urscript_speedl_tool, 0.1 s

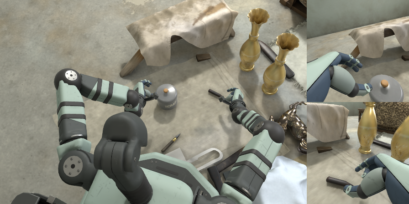R 173 1280 717, -53 70 48, 68 1 73, 25, tips 13 13 104, 13 66 105, 5 37 62, -8 34 56. L -148 1176 707, 52 76 39, 49 11 -87, 40, tips 13 -13 104, 20 -66 105, 5 -66 105, -9 -34 56. Camera 1353, -10 87 48, 99 12 0

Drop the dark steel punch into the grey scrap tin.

speedl(in_tool([-0.017, 0.037, 0.150, 0.00, 0.00, 0.00]), a=5) # right
rq_move(232) # right
set_thumb([0.000, 0.000, 0.000]) # right
set_index([0.000, 0.000, 0.000]) # right
set_middle([0.000, 0.000, 0.000]) # right
set_ring([0.000, -0.003, -0.014]) # right
speedl(in_tool([0.013, 0.021, 0.182, 0.00, 0.00, 0.00]), a=5) # left
rq_move(185) # left
set_thumb([0.000, 0.000, 0.000]) # left
set_index([0.000, 0.012, 0.000]) # left
set_middle([0.000, 0.012, 0.000]) # left
set_ring([0.000, 0.000, 0.000]) # left
